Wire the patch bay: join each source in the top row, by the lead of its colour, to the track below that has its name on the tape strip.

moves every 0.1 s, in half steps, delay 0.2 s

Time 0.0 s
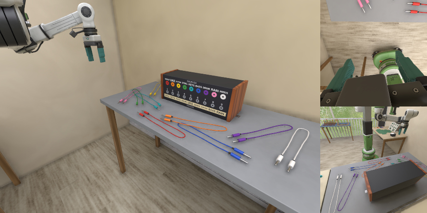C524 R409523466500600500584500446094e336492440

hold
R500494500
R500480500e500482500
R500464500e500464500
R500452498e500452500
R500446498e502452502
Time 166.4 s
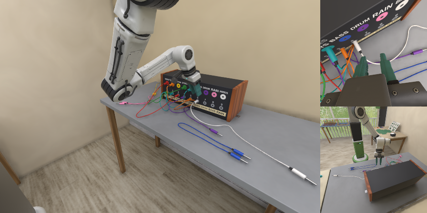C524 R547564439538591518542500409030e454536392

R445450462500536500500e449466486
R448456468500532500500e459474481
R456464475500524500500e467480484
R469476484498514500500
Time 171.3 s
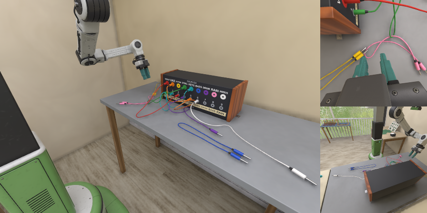C524 R473563516528594481443500418030e386518491

R525550538510568505500e567496537
R525552536510566503500e564500529
R522550528510558501500
R516544525508546501500
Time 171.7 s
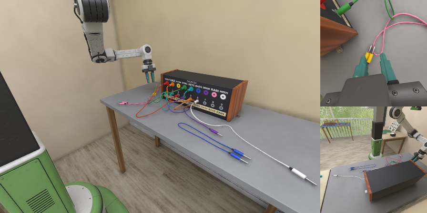C524 R479574524512596476411500455030e400516501

R511534517506528500500
R507524512504516500500
R502512504
hold
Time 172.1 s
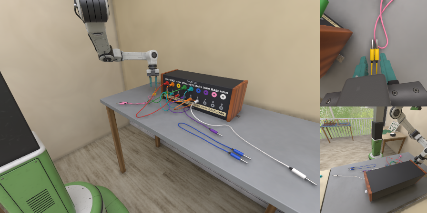C524 R484585530501598479400500494030e410515506

hold
hold
R505506508494504498492
R509516515488508499500
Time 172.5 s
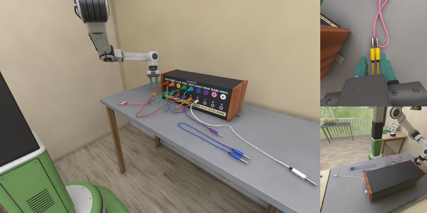C524 R484586531500598480400500497030e411515506

R512526523482514499500
R514532529478518502500
R514534533476518502500
R514534529478516502500
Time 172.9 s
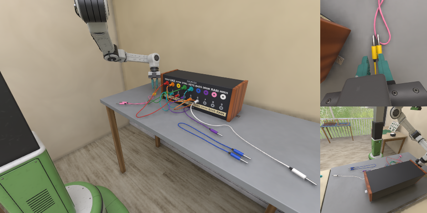C524 R486590534499595470400500504022e417515508

R507532518486510501500
R503532508
R500526502500502500500
R500518500
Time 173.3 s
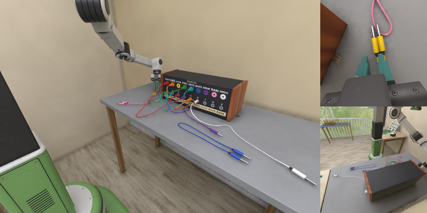C524 R488597539494590458401500514022e436513510

R500510500
hold
hold
hold
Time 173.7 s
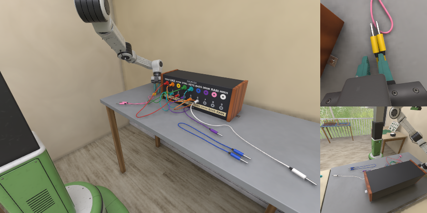C524 R488601539494590458401500515022e440514510

R494498500500500500516
R490498501
R488498501
R488500499
R488500499
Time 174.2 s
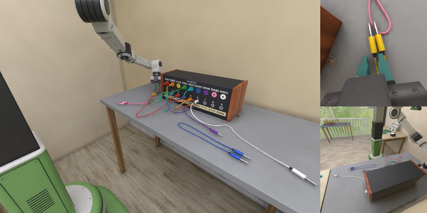C524 R487601540494590458401500515022e439514510

R488500499
hold
hold
hold
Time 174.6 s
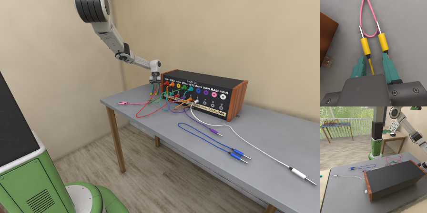C524 R485601540494591458401500515038e436514510

hold
R508498493500484500492
R515498485500472502500
R515500479500478502500
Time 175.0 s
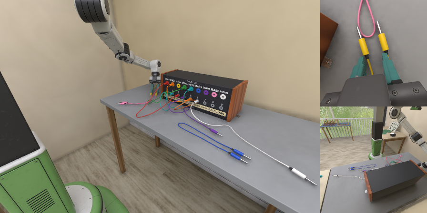C524 R485601539495590458401500514038e436514510

R512500473
R506500471
R502500474
R499500480
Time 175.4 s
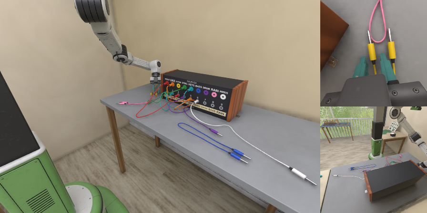C524 R487601536499591458400499501030e432517508

R499500484
hold
hold
hold
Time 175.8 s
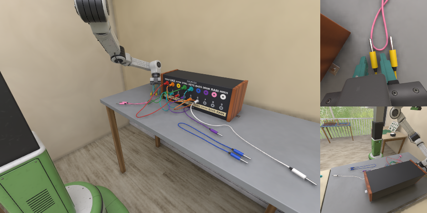C524 R488601531499591458400499501030e428518507

R500498500500500500470
hold
hold
hold
hold
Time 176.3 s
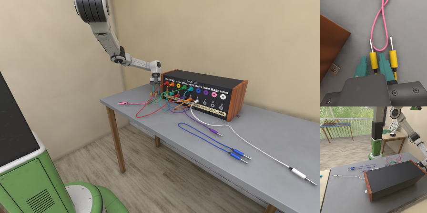C524 R488601531499591458400499501022e428518507

hold
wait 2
R493492492500498500500
R483484483500496500500
R470470470500488498500
